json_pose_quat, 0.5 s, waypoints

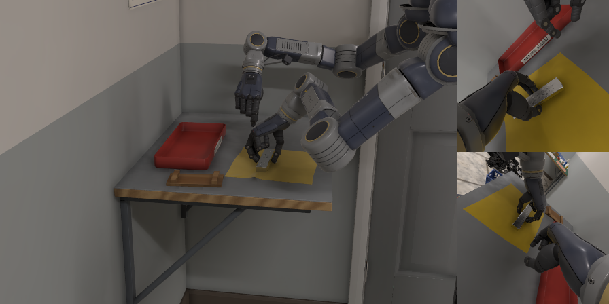R 536 -214 930, 0 0 -100, -1 100 0, 14, tips 15 26 124, 15 67 125, 6 44 75, -10 40 66, -22 39 60. L 482 -65 867, 2 0 -100, -100 8 -2, 32, tips 16 -23 125, 24 -71 126, 7 -70 126, -10 -43 56, -22 -42 50. Base. Camera 309 1471 1417, 17 -93 -33, -98 -18 0
{"right": {"position": [0.536, -0.214, 0.930], "rotation": [0.001, -0.006, 1.000, 0.000], "gripper": 0.014, "thumb": [0.015, 0.026, 0.124], "index": [0.015, 0.067, 0.125], "middle": [0.006, 0.044, 0.075], "ring": [-0.010, 0.040, 0.066], "little": [-0.022, 0.039, 0.060]}, "left": {"position": [0.482, -0.065, 0.867], "rotation": [0.009, -0.680, 0.734, -0.006], "gripper": 0.032, "thumb": [0.016, -0.023, 0.125], "index": [0.024, -0.071, 0.126], "middle": [0.007, -0.070, 0.126], "ring": [-0.010, -0.043, 0.056], "little": [-0.022, -0.042, 0.050]}, "base": [0.000, 0.000, 0.000]}

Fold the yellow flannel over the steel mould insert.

{"right": {"middle": [0.006, 0.044, 0.074], "little": [-0.021, 0.039, 0.060]}, "left": {"position": [0.482, -0.065, 0.868], "rotation": [0.009, -0.680, 0.734, -0.005], "gripper": 0.040, "thumb": [0.015, -0.020, 0.125], "index": [0.024, -0.074, 0.126], "middle": [0.006, -0.074, 0.126], "ring": [-0.010, -0.041, 0.062], "little": [-0.022, -0.040, 0.056]}}
